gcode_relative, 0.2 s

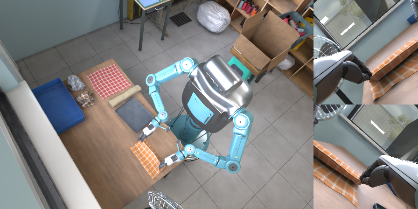R 551 -91 48, 56 6 -83, 83 -2 56, 0, tips 12 43 124, 21 46 124, 4 50 125. L 557 126 48, 55 -11 -83, -83 3 -56, 0, tips 9 -41 124, 21 -42 123, 9 -52 128. Base. Camera 948 261 1505, -39 -31 -87, -78 61 13

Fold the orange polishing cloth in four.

T1 G91 G1 X0.0 Y0.0 Z0.0 A-0.1 B-0.1 C0.0 S0.0
T2 G91 G1 X-0.3 Y0.4 Z-0.4 A0.0 B0.0 C0.0 S0.2
